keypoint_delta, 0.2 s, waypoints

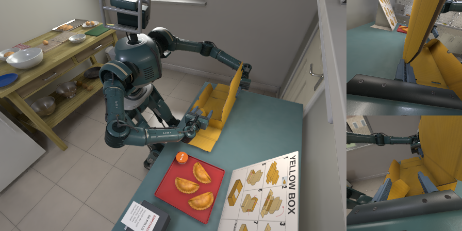R 115 661 645, 47 17 87, 88 0 -47, 70. L 320 689 785, -45 27 -85, -88 4 48, 2. Base. Camera 755, -5 73 68, 100 7 0

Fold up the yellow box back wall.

R502494501500500499500500499 L500501500504499498497499503 B500500500
